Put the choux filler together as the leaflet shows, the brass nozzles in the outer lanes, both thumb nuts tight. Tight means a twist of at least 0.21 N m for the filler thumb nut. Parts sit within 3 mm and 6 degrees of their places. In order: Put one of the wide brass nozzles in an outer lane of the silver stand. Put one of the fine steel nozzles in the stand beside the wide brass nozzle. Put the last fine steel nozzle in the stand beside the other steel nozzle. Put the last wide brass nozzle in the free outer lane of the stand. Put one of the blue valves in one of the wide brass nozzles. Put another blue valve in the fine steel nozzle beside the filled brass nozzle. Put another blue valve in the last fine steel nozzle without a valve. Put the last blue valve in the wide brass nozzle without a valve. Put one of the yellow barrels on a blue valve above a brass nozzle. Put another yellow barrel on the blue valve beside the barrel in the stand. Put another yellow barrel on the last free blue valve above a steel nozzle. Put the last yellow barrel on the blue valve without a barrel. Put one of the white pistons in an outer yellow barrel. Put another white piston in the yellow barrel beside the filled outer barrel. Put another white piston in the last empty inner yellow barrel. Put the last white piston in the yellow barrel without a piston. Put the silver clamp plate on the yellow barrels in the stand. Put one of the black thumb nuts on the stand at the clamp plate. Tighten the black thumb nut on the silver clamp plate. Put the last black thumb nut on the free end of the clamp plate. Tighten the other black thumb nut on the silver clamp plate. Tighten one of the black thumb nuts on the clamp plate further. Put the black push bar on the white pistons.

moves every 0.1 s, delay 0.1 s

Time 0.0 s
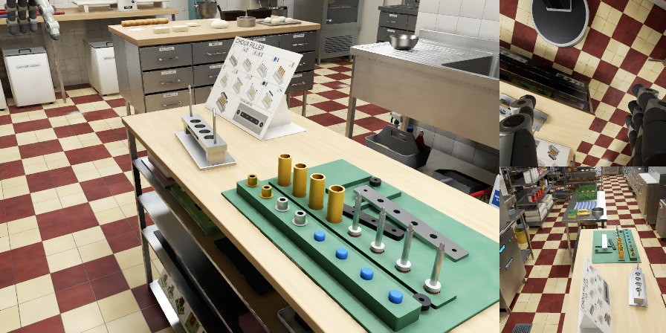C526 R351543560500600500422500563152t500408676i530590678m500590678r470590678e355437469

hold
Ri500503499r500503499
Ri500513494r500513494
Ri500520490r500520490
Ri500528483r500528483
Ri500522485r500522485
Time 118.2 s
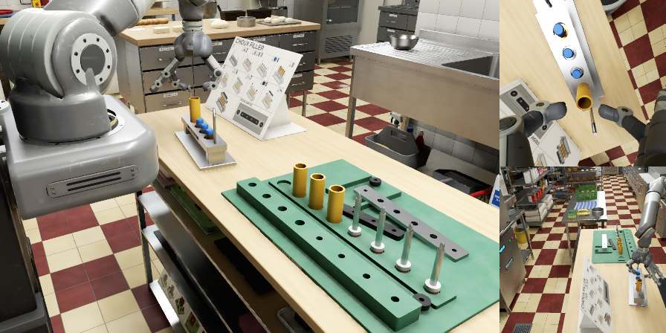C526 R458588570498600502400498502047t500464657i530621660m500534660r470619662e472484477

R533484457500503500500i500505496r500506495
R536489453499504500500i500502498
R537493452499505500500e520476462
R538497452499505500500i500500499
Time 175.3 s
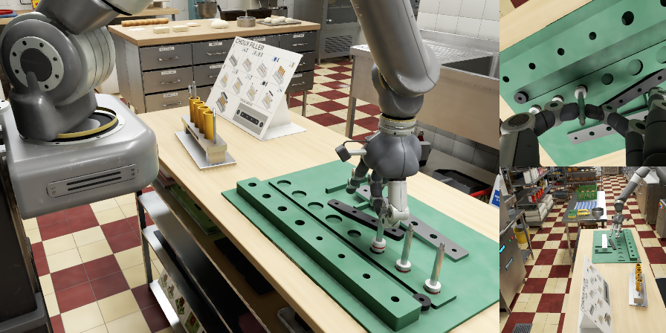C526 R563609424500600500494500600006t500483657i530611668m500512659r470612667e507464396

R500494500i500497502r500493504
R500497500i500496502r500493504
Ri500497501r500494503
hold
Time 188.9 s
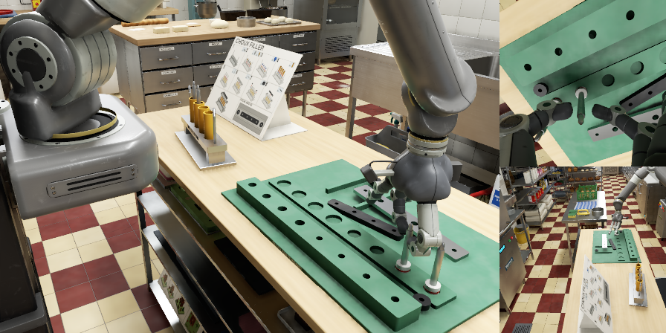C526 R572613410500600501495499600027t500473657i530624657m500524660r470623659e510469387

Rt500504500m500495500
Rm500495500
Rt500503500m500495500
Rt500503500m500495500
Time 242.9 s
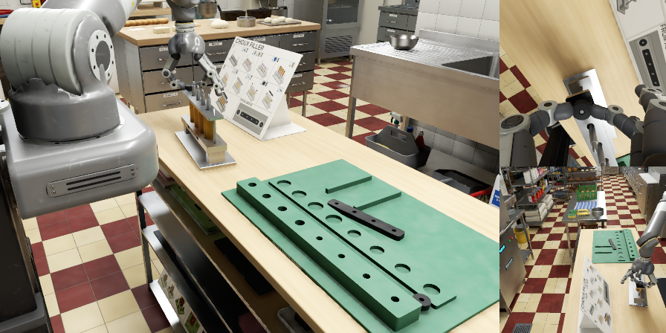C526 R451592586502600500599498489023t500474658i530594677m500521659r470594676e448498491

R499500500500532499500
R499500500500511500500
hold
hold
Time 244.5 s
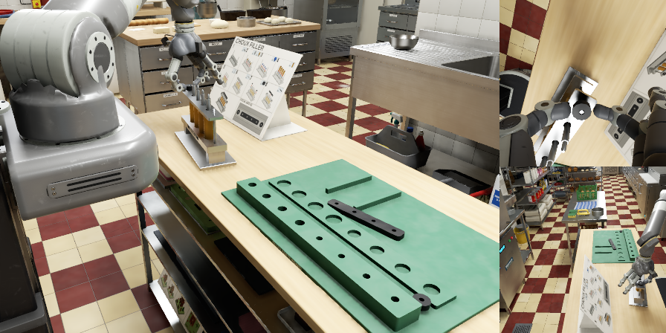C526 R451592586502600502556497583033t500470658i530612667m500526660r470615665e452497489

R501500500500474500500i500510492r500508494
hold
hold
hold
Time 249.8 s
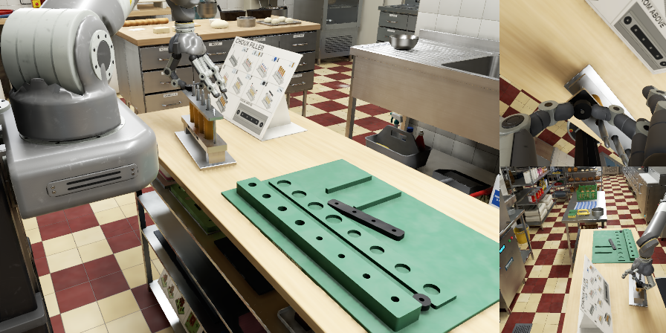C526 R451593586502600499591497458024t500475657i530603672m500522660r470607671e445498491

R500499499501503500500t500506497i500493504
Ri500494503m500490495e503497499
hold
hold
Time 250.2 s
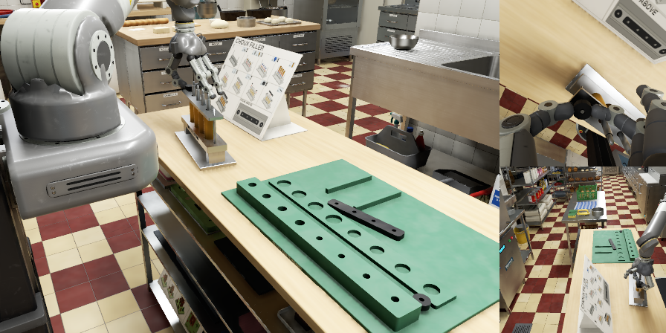C526 R451593586502600499588498452024t500475658i530596676m500522660r470607671e445498491

Rt500505498m500491496
R500499499500500500500t500503499m500495498r500501500
R500500499500497500500t500499500i500501500m500499500
R499500499500478500500t500498500m500502500
R499500499500458500500t500497500m500503500r500500501
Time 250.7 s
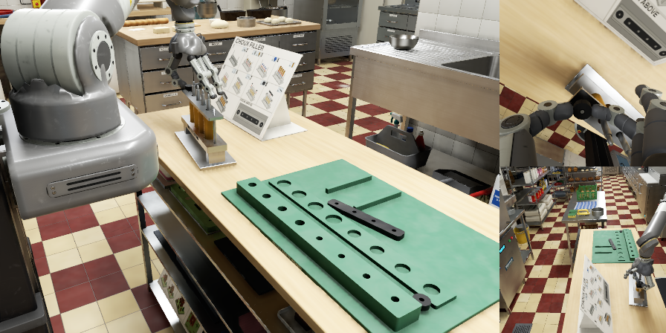C526 R451592586502600499591498458026t500474658i530595676m500523660r470607671e445498491

R500500500500450500500t500497500m500503500r500498502
R500499501500449500500t500498500i500499500r500499501
R500500500500450500500i500505497r500503498
R500500500500450500500i500516491r500510493
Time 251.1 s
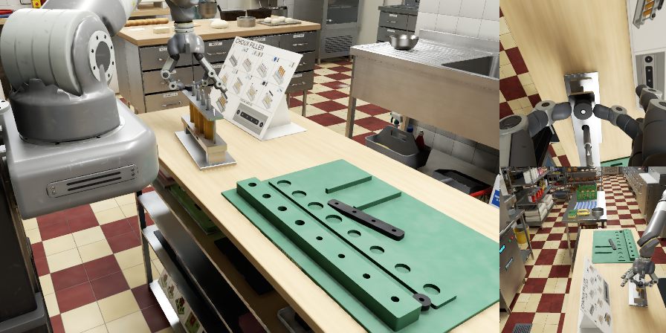C526 R451593586502600501594497533032t500471658i530595676m500526660r470606672e448497490

R501499500500451500500i500517491r500512491
R500500500500452500500i500518488m500501500r500511492e512502499
R500500500500454500500i500514490r500509492
R500500500500469500500i500511491r500505496
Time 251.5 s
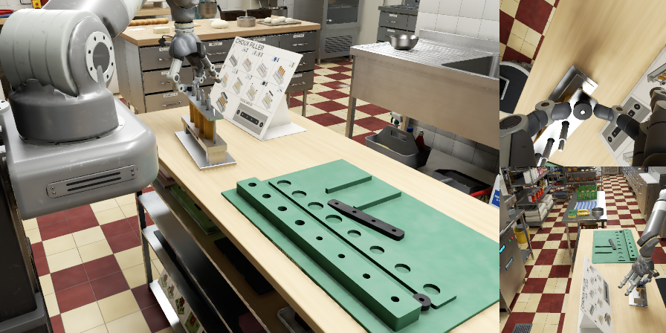C526 R450593586501600503546497589033t500471658i530615665m500527660r470618663e452496489

Ri500507494r500506495
hold
Ri500504496
Rt500503500i500504496m500497500r500501499
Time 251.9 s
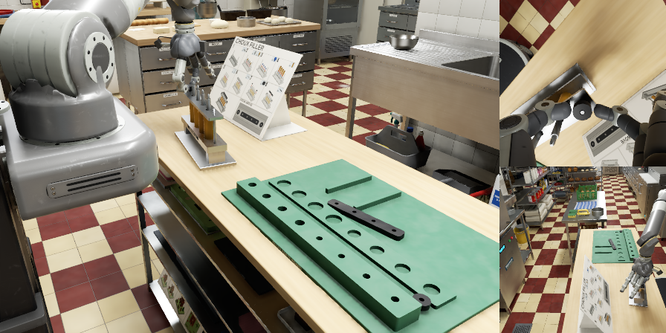C526 R451593586501600503528497596033t500471658i530620661m500527660r470624658e454497489

Rt500505500m500495500
R501499500499500500500m500495500
Rt500504500m500496500
R500500500500502500500t500500499m500497498r500501499
R500500500500518500500t500506496i500502498m500489494r500498501
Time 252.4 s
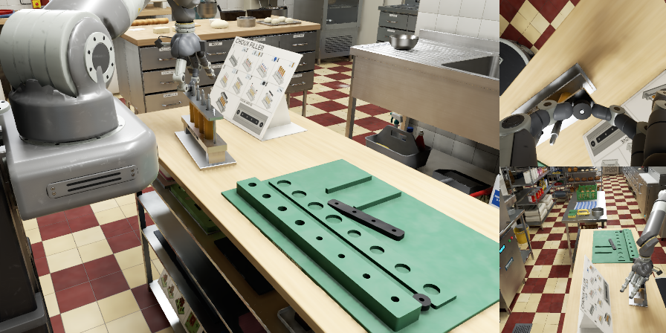C526 R451592586501600502528498596026t500474658i530620661m500523661r470623658e454497489

R501500500500537500500t500511494i500498502m500481490r500495505
R500500500500547500500i500494504r500492507
R500499499500549500500t500511495i500493505m500483492r500492506
R500499499500549500500t500509496i500493505m500485493r500492506
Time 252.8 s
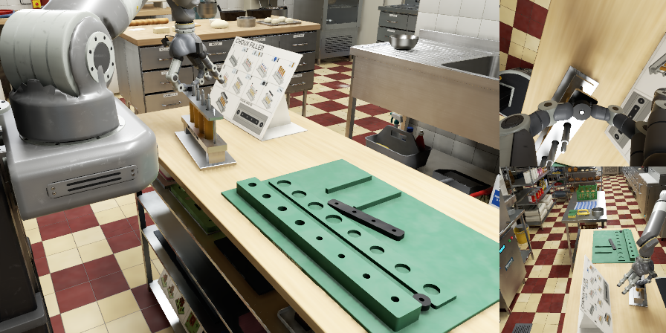C526 R451593586502600501570498571023t500475657i530616664m500521659r470617664e451497490

R500499499500549500500t500508497i500492505m500486494r500493505
R500499499500549499500i500492505m500488495r500494504
R500499499500550499500t500507497i500493504m500489495r500497502
R500499499501550500500t500506498i500493504m500490496r500498501
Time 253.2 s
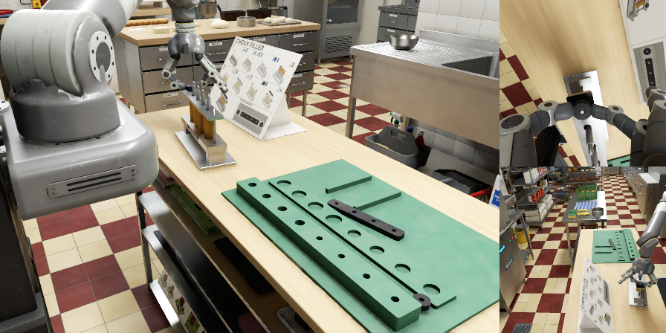C526 R451593586502600499600498503023t500475657i530607670m500521660r470609670e447498491

R500499499501535500500t500505498i500494503m500491496r500498501
R500499499500514500500i500495502
Ri500496502m500492497r500497502
Rt500505498i500496502r500496502
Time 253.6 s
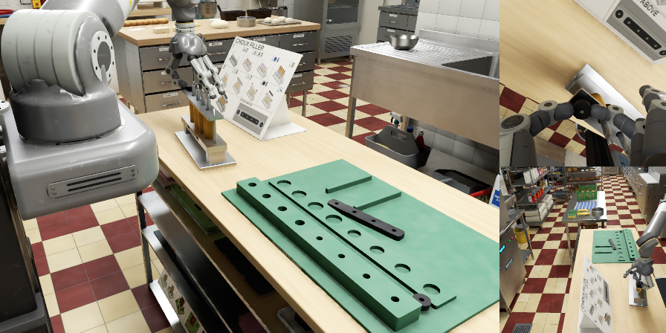C526 R451593586502600499588498452023t500475658i530599674m500521660r470606671e445498491

Ri500496502
Rt500504498i500497501r500499501
Rt500503499i500499500m500495498r500501500
R499500499500501500500t500501500i500502499m500499500
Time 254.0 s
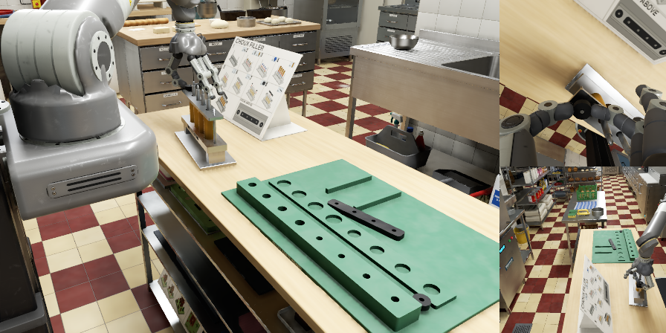C526 R451592586502600499588498453024t500475658i530595676m500521660r470602673e445498491

R499500500500494500500t500499500m500501500
R500500500500474500500t500497500m500502500e506499499
R500500500500456500500t500496500m500503500
R500500500500449500500t500496500
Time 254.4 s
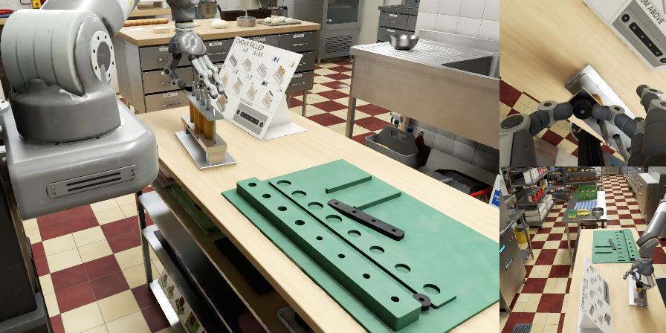C526 R451593586502600499595498469027t500473658i530596676m500524661r470603673e446498491

R500500500500449500500m500502500
R500499500500451500500t500499500i500512494m500502499r500507495
R501499500500451500500i500517490r500512492
R500499500500451501500t500501500i500516490r500510493
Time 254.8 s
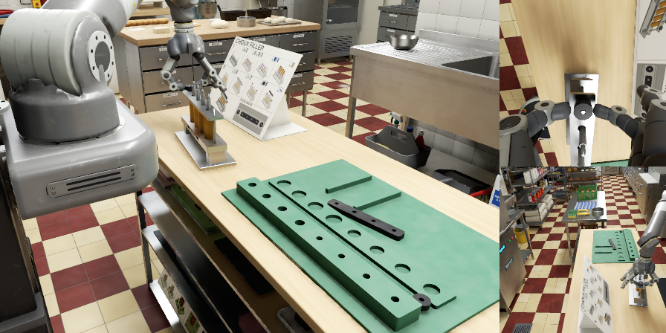C526 R451593586503600501589497545033t500470658i530599675m500526661r470604673e449497490

R500500500500451501500i500514490r500510492
R500500500500456500500i500512491r500506495
R500500500500474500500i500509493r500507494e507503500
R500500500500492500500i500506495
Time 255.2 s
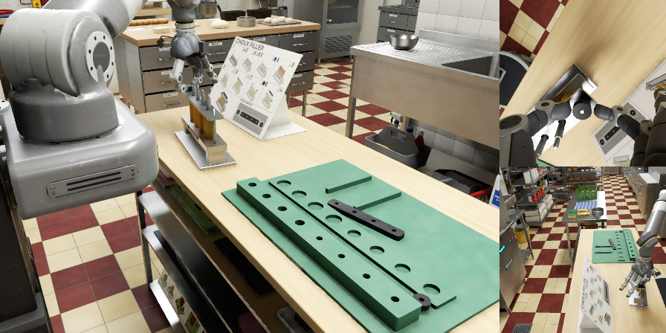C526 R451593586501600502535498594033t500471658i530619662m500527660r470613667e453497489

R501500500500499500500r500506495
hold
Rt500504500m500496500r500510491
Rt500505500m500495500r500509492
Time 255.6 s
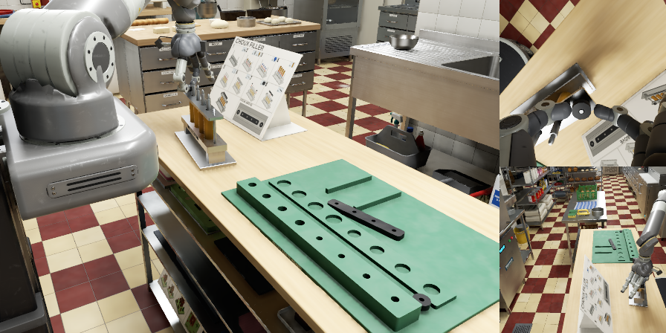C526 R451593586501600502528497596033t500471658i530625657m500527660r470616665e454497489

R500500499500501500500
Rt500499500m500499500
R500500500500504500500t500503498i500498502m500494497r500503497
R500500500500522500500t500508495i500495504m500485492r500499500
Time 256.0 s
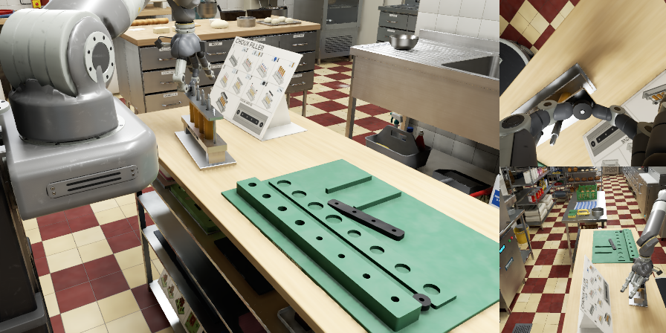C526 R451593586501600502529497596027t500474658i530625657m500523660r470620661e454497489

R500500500500541500500t500513493i500491507m500479488r500496504
R500499500500548500500t500511495i500492507m500482491r500494504
R500498499500549500500t500512495i500492506r500495504
R500498499500549500500t500511496i500492506m500483493r500493505
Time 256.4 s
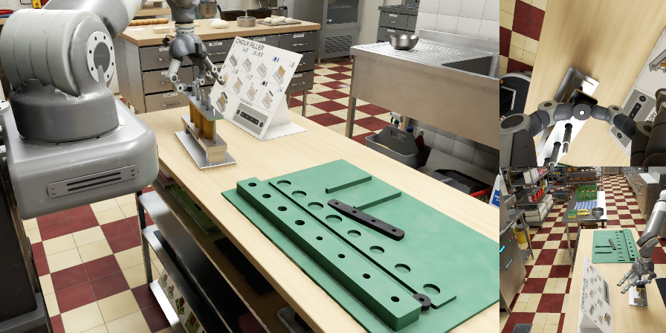C526 R451593586502600501573498568023t500475657i530617663m500521658r470615665e451497490

R500498499500549500500t500510496i500492505m500484493r500492505
R500499499500549499500t500509496i500492505m500485493r500495503
R500499499500550499500t500508497i500492505m500486494r500496502
R500499499501548500500t500507497i500492505m500489495r500495503
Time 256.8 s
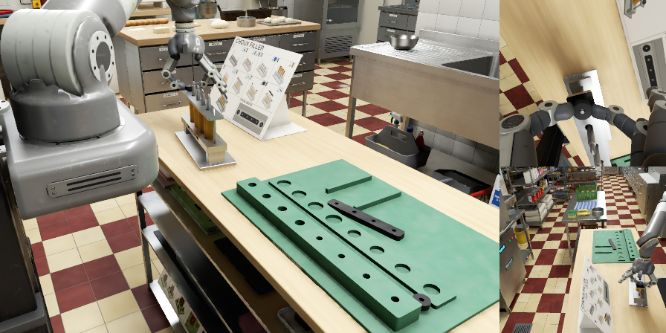C526 R451593586502600499600498498023t500475657i530608670m500521659r470606671e447498491

R500499499501531500500t500506497
R500499499500511500500m500490495r500495502
Rt500506498m500491496
Rt500505498r500498501
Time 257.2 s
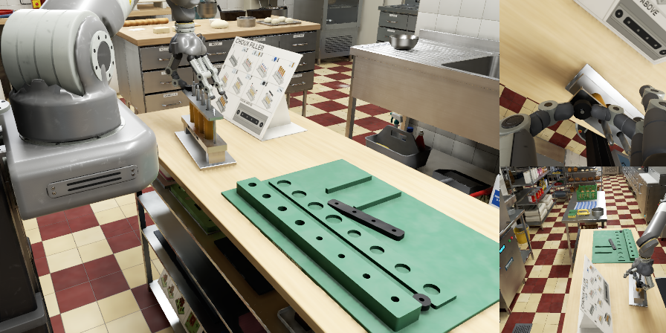C526 R451593586502600499588498452024t500475657i530600674m500522660r470601674e445498491

Rr500496502
hold
Rt500503499m500495498r500498501
R499499499500501500500t500501500m500499500r500502499
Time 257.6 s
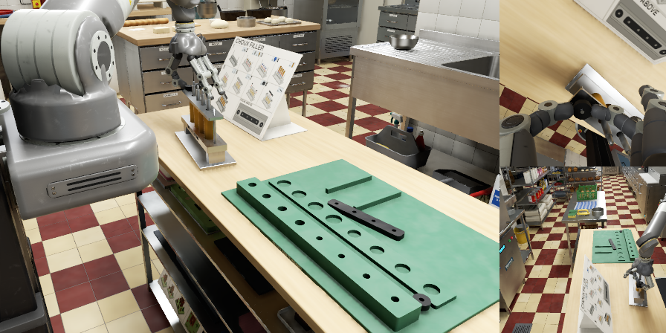C526 R451593586502600499588498453024t500475658i530600675m500522660r470596676e445498491

R499499499500491500500t500499500m500501500r500503498e505499499
R500500500500469500500t500497500m500502500
R500500500500453500500t500496500m500503500
R500500500500449500500
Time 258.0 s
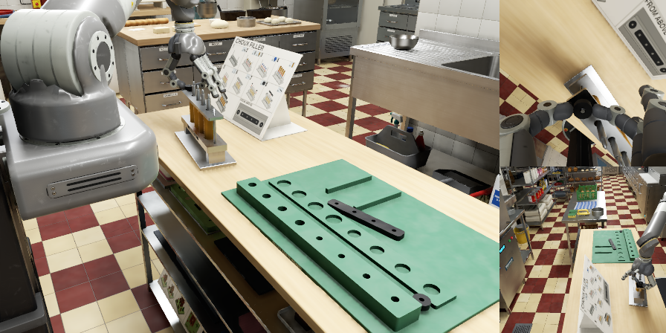C526 R451593586502600499598498482028t500473658i530600675m500524660r470599674e447498491

R500500500500450500500m500502499
R500500500500451500500i500503498r500504499
R500499500500451500500i500513492r500513493
R500499500500451501500i500519488m500501500r500518489
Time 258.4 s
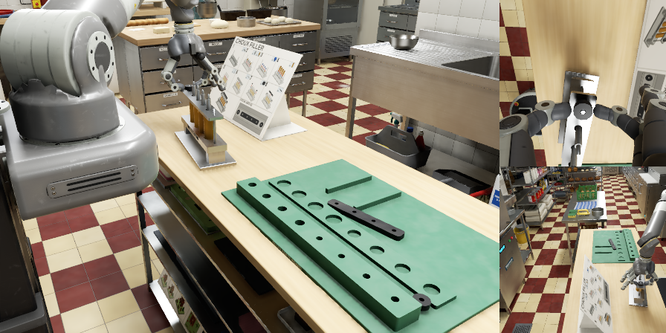C526 R451593586502600501582497557033t500471658i530601674m500526660r470602673e450497490

R501500500500452501500i500518487r500517488
R501500500500458500500i500512491
R500500500500477500500i500508494r500506495
Rr500505496
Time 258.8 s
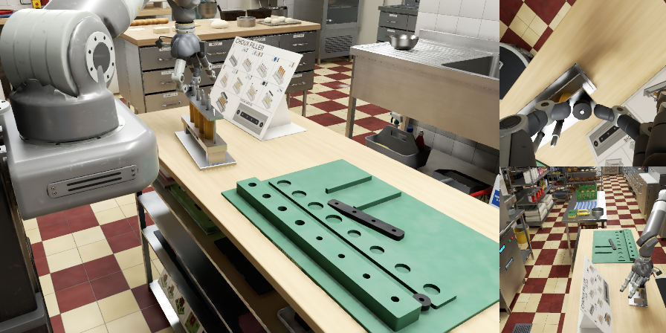C526 R451593586501600502529497596034t500470658i530621660m500527660r470619662e453497489

R500500500500500500500i500502498r500505496
hold
Rt500505500m500496501
R499499500
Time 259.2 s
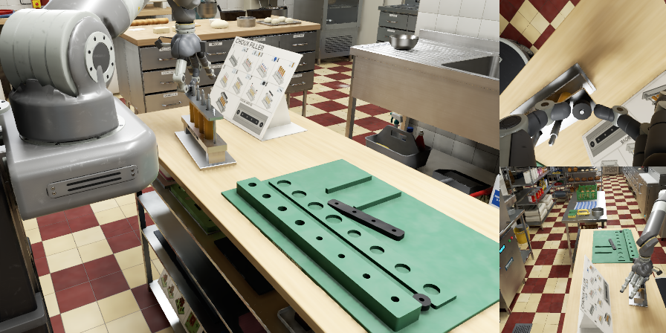C526 R451593586501600502528497596034t500470658i530622659m500527660r470624658e453497489

R500499500500501500500t500505500m500495500
R500499500t500500499m500499499
R500499500500507500500t500504497i500501499m500492496r500497503
R500500500500526500500t500509494i500497502m500484491r500493506
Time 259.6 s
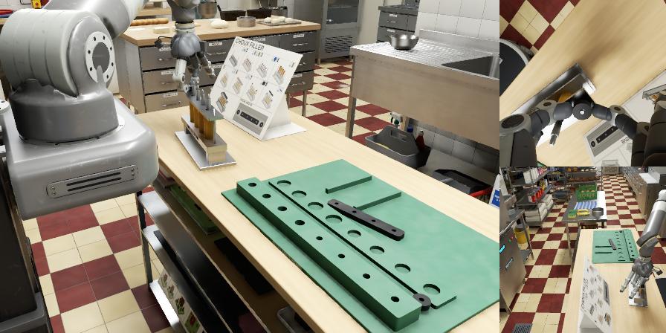C526 R451593586501600502530498595028t500473658i530622660m500524660r470624657e453497489

R500500500500543500500t500513493i500493505m500480489r500493506
R501499499500548500500t500512494i500492506m500482490r500492506e495500501
R501498499500549500500t500512495i500495504m500482491r500492506
R501498499500550500500t500511496i500498501m500482492r500492506
